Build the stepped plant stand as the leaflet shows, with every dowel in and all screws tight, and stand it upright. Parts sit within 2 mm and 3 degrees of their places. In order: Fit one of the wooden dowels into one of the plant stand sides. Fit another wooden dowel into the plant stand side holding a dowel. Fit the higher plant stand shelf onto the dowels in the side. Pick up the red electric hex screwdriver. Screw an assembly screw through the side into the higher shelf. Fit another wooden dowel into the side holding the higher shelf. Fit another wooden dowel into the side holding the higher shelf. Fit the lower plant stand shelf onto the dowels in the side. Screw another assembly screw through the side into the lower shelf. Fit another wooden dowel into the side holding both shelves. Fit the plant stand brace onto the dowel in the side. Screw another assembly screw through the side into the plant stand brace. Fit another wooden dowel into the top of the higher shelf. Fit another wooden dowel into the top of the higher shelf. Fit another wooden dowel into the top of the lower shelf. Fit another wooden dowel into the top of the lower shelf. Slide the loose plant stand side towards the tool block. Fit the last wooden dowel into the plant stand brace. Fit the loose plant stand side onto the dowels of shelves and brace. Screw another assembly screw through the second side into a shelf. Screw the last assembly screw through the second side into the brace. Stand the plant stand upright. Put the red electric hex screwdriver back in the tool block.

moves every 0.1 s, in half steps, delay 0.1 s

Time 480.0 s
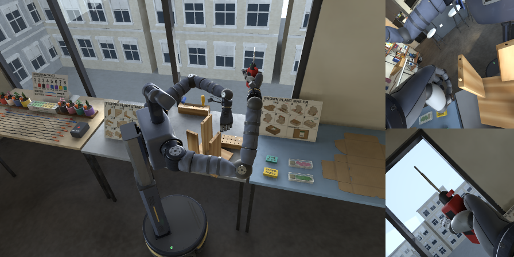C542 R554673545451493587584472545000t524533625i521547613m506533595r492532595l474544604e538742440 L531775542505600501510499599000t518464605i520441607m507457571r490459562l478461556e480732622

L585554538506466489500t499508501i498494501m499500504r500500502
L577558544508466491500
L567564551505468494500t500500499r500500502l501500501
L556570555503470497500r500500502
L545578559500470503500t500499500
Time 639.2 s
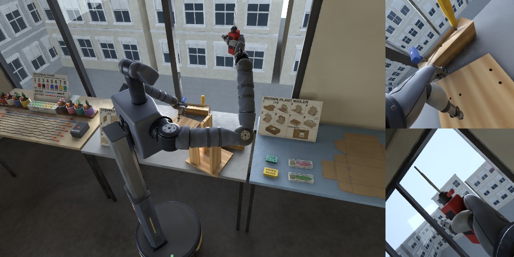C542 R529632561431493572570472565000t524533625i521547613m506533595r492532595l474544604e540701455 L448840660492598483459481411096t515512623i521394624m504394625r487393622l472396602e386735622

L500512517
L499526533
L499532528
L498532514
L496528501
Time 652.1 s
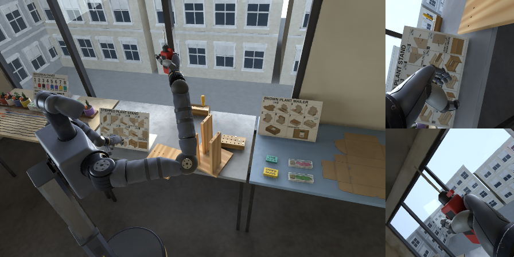C542 R450632523420493560559472575000t524533625i521547613m506533595r492532595l474544604e476701419 L331831578473587541419503441056t515489624i521417625m504418625r488417622l473415609e274726553

L483520532524526512500
L484520526524526512500
L485524524524526512500
L485526524524524512500e515522499
L487526518523524513500
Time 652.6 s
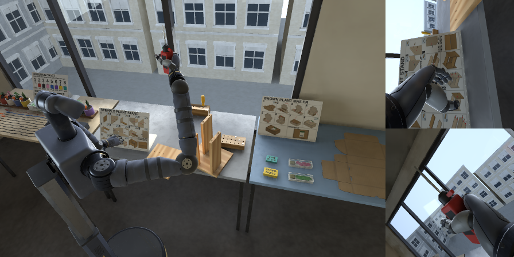C542 R450632523420493560559472575000t524533625i521547613m506533595r492532595l474544604e476701419 L327836586476574563408503461056t515489624i521417625m504418625r488417622l472415609e275730552

L490520515520520512500
L491518514516516510500
L498510526510508506500
L506504537
L511498542
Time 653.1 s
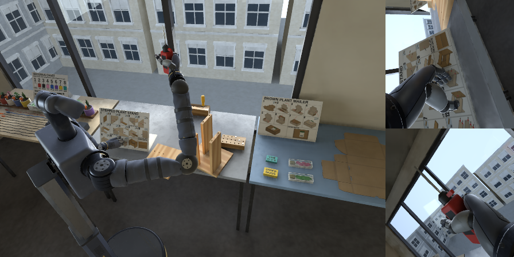C542 R450632523420493560559472575000t524533625i521547613m506533595r492532595l474544604e476701419 L326840593480562576403500475056t515489624i521418625m504418625r488417622l473415609e279736552

L510498540
L510498540
L510500540
L511500537i501500500
L509500538
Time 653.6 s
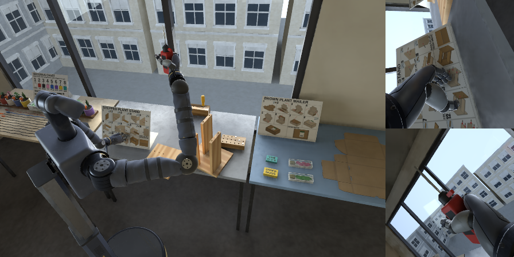C542 R450632522420493560559472575000t524533625i521547613m506533595r492532595l474544604e476701419 L329840604480562576403500475056t515489624i521418625m504418625r488417622l473415609e282736553

L508500537
L508500532
L508500528
L505500522i500499500
L502500512
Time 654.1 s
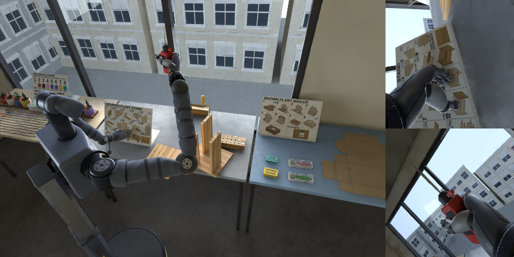C542 R450632523420493560559472575000t524533625i521547613m506533595r492532595l474544604e476701419 L331840612480562576403500475055t515489624i521418625m504418625r488417622l473415609e284737554

Lm500499501
hold
hold
L491500466e492492502
L484500434502502499500m500499500
L482500431508514503500
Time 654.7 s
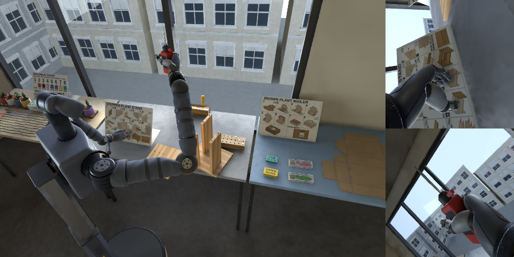C542 R450632523420493560559472575000t524533625i521547613m506533595r492532595l474544604e476702419 L330840608480562576403500475056t515489624i521418625m504417626r488417622l472415609e284737554

L484502439514524506500
L490504447517530507500
L496506450518532509500
L498506449521532509500
L501504445522532511500
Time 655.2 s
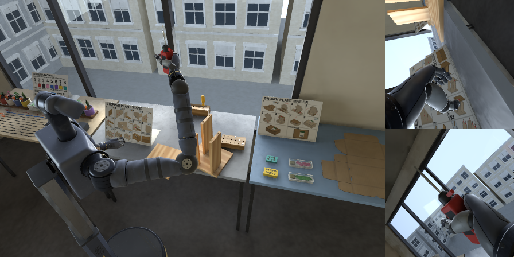C542 R450632523420493560559472575000t524533625i521547613m506533595r492532595l474544604e476702419 L328841593497550586400496499056t515489624i521418625m504417626r488417622l472415609e280738551

L501504441523530513500
L502504436524528512500
L508506433524526512500
L509506432525526514500e511524490
L513506430526526516500
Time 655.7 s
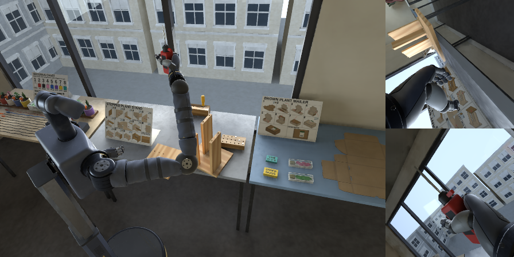C542 R450632522420493560559472575000t524533625i521547613m506533595r492532595l474544604e476702419 L330841576516531594404482523056t515489624i521418625m504417626r488417622l472415609e279742548

L517506428526524516500
L520508426527522517500
L522506425527520517500
L525506426527520517500
L528508429528518519500
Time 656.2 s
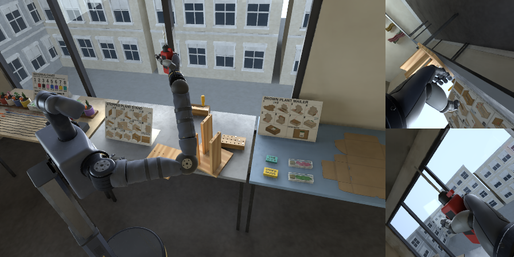C542 R450632523420493560559472575000t524533625i521547613m506533595r492532595l474544604e476702419 L337842555535509593417458535056t515489624i521418625m504417626r488417622l472415609e283751543

L532510431529516521500
L536510436528516524500e526532480
L540510438526516525500e529530482
L542508442526514525500e529530478
L545510447527512526500e528530476
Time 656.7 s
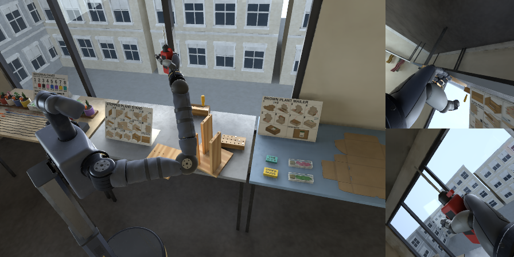C542 R450632523420493560559472575000t524533625i521547613m506533595r492532595l474544604e476702419 L347844537548495588434432532056t515489624i521418625m504417626r488417622l472415609e289760537

L547510453526512527500e529528478
L553512459524510528500e533528481
L556512464524510528500e537526481
L558512472523510531500
L559512478521508532500
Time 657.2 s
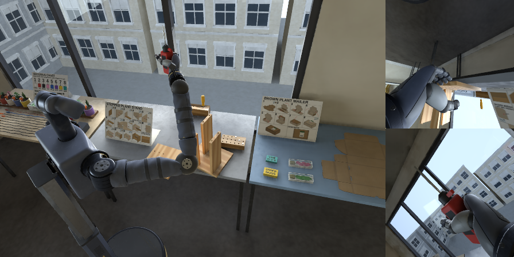C542 R450632523420493560559472575000t524533625i521547613m506533595r492532595l474544604e476701419 L362847526558489581458411519056t515489624i521418625m504417626r488417622l472415609e299767531

L562512485519506533500
L566514493518506534500
L568514501516506535500
L566514506516506535500
L559512510514506531500
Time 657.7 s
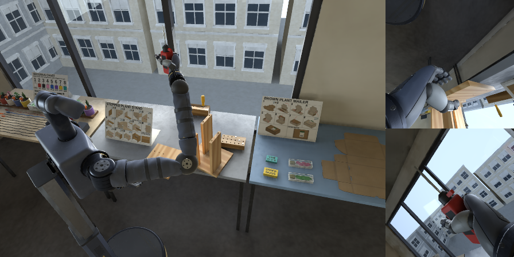C542 R450632523420493560559472575000t524533625i521547613m506533595r492532595l474544604e476702419 L380852525565495576488401504056t515489624i521418625m504417626r488417622l472415609e311772527

L549510511509504525500
L529506508505502513500
hold
hold
hold
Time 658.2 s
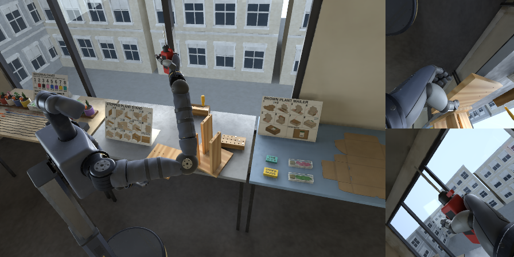C542 R450632523420493560559472575000t524533625i521547613m506533595r492532595l474544604e476702419 L387853526567500574500400500056t515489624i521418625m504417626r488417622l472415609e317773526

hold
L513500516
L526500532e521492514
L535498541
L537500541
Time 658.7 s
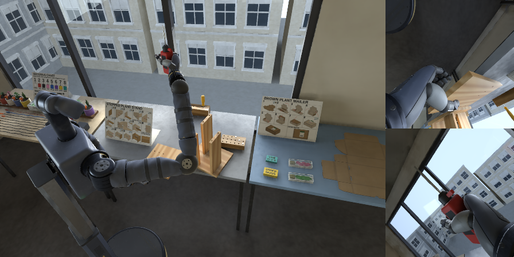C542 R450632522420493560559472575000t524533625i521547613m506533595r492532595l474544604e476702419 L390853531567499574499400500056t515489624i521418625m504417626r488417622l472415609e319772527

L539500540
L537498540
L534498539
L530500536
L519500519
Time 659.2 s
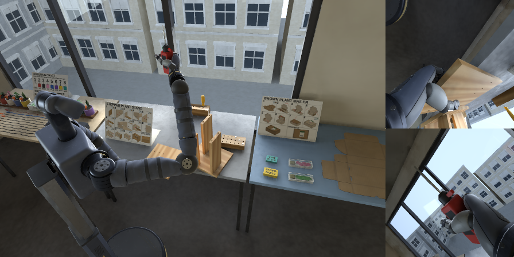C542 R450632523420493560559472575000t524533625i521547613m506533595r492532595l474544604e476702419 L401853543567499574499400500056t515489624i521418625m504417626r488417622l472415609e326770530

hold
L500498500
L498498501
hold
hold
Lt500495500i500505500m500505500r500505500l500505500
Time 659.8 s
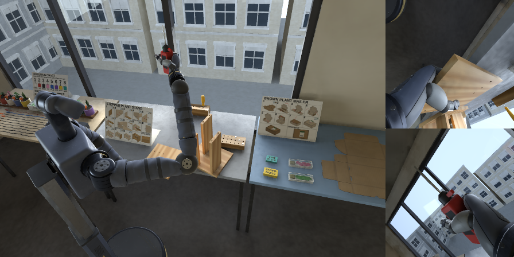C542 R450632523420493560559472575000t524533625i521547613m506533595r492532595l474544604e476702419 L402853543567500574500400500056t515489624i521418625m504417626r488417622l472415609e327770530

hold
Lt500495500i500505500m500505500r500505500l500505500
Lt500496500i500505500m500506500r500505500l500505500
Lt500496500i500505500m500506500r500505500l500505500
Lt500496500i500505500m500506500r500505500l500505500
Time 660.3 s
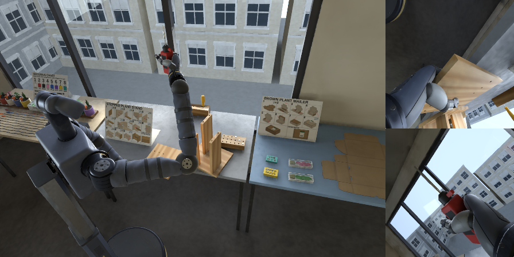C542 R450632523420493560559472575000t524533625i521547613m506533595r492532595l474544604e476702419 L402853543567500574500400500044t515483624i521424625m504424626r488423622l472422609e327770530

Lt500496500i500505500m500506500r500505500l500505500
Lt500496500i500505500m500506500r500505500l500505500
Lt500496500i500505500m500506500r500505500l500505500
Lt500496500i500505500m500506500r500505500l500505500
Lt500496500i500505500m500506500r500505500l500505500
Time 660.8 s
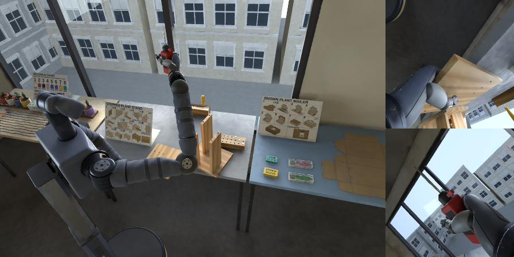C542 R450632523420493560559472575000t524533625i521547613m506533595r492532595l474544604e476702419 L402853543567500574500400500028t515477624i521433625m504434626r488432622l472431609e326770530

Lt500496500i500505500m500506500r500505500l500505500
Lt500496500i500505500m500501499r500505500l500505500
Lt500496500i500505500r500505500l500505500
Lt500495500i500501500m500500499r500505500l500505500
Lt500495500r499500500l500505500
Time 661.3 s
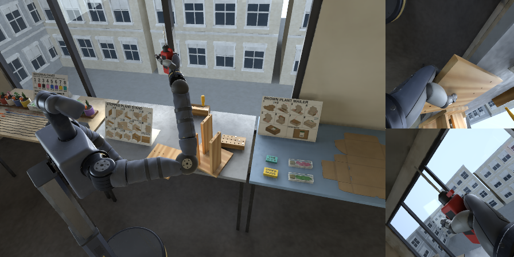C542 R450632523420493560559472575000t524533625i521547613m506533595r492532595l474544604e476702419 L402853543567500574500400500019t515472624i521438626m504437625r488438622l472438609e326770530

L500498500500500500500t500495500r500499499l501500500
Lt500495500
Lt500493497i499506498m500502499r500502499l501502499
Lt502478491i499514495m500507497r500503499
Lt504465482i499522491m500511495r500505499
Lt505463481i499522491m501511496r501505498
Ll500503499
Lr501505499
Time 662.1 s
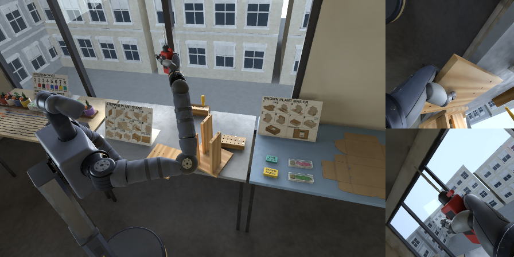C542 R450632523420493560559472575000t524533625i521547613m506533595r492532595l474544604e476702419 L402853544567500574500400500012t515466624i521439625m504438625r488438621l472439609e327770530

hold
Li499522491
hold
L500492500
L500478500
L500462500
L500446500
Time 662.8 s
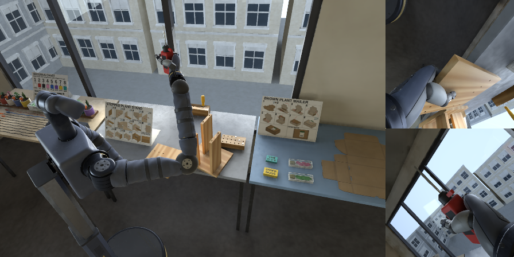C542 R450632523420493560559472575000t524533625i521547613m506533595r492532595l474544604e476702419 L402849544567501574501400500012t515466624i521439625m505438625r488439621l472440609e325768533

L499430498500498500500
L501414497496494502500e485468544
L505410497493486504500
L507422496489478508500
L508438494485474510500
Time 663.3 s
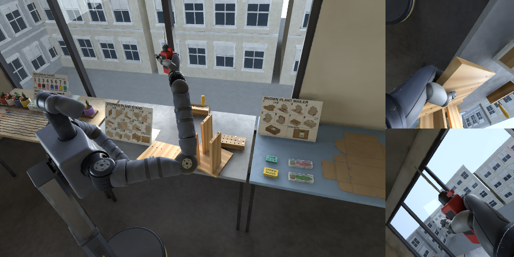C542 R450632523420493560559472575000t524533625i521547613m506533595r492532595l474544604e476702419 L402830543560510580506400508012t516466624i521438625m505439625r488440621l472441608e322761542

L511444494483472511500
L510448493483472511500
L511450494484472508500
L509454495483470507500
L509454495481470508500
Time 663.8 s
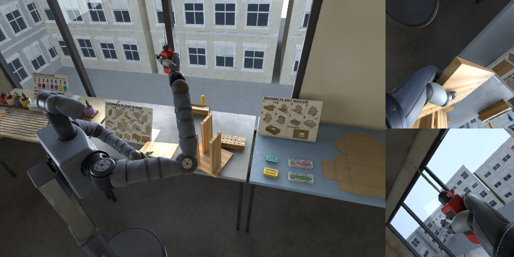C542 R450632523420493560559472575000t524533625i521547613m506533595r492532595l474544604e476702419 L404818542536531588511405528012t516466624i521438625m505439625r488440621l472441608e328759543

L507454496480472506500
L507456496482472505500
L505460497481472503500
L506462499481472503500
L506462499480472501500
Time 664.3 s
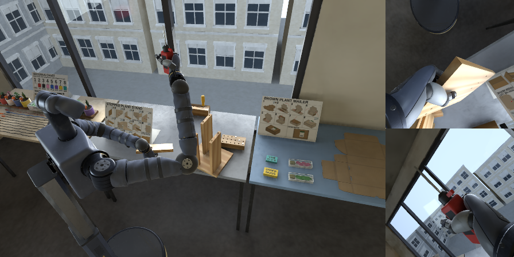C542 R450632523420493560559472575000t524533625i521547613m506533595r492532595l474544604e476702419 L405808541511550586506413550012t516466624i521438625m505439625r488440621l472441608e333758543

L504464500480470501500
L503466501482470500500
L504468500481472499500
L503470501480472497500
L502472504482470496500
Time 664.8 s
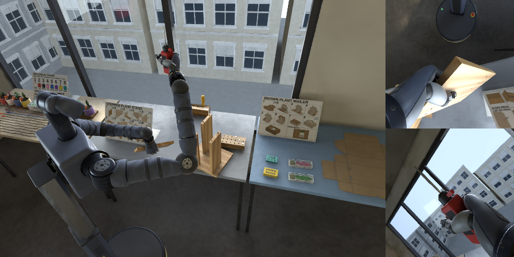C542 R450632523420493560559472575000t524533625i521547613m506533595r492532595l474544604e476702419 L405800541489567574490426566012t516466624i521439625m505439625r488440621l472441608e337758543

L502472504482470496500
L501474502482472496500
L501476502483472493500e497494508
L501478502485470492500e493486517
L500478504485470492500e490488516
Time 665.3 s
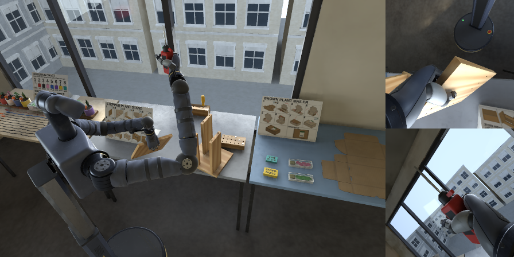C542 R450632523420493560559472575000t524533625i521547613m506533595r492532595l474544604e476702419 L405795542475580555467439572012t516466624i521439625m505439625r488440621l472441608e337756544

L498478505485470492500e487496509
L498480505484470490500t503463480i499523490m500509496r500503499
L497482504485470490500
L496484505487470489500
L496484505487470489500i504525489r500501500
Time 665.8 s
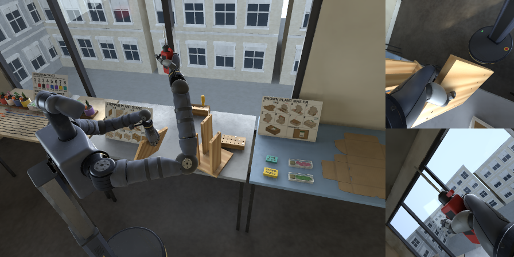C542 R450632523420493560559472575000t524533625i521547613m506533595r492532595l474544604e476702419 L405791543470589534442455568011t515465623i516438625m504439624r488442620l472441608e332757545

L497484504489470488500
L496486502489468488500
L495486503491468487500i504526488
L495486503493470486500
L495488503493468486500
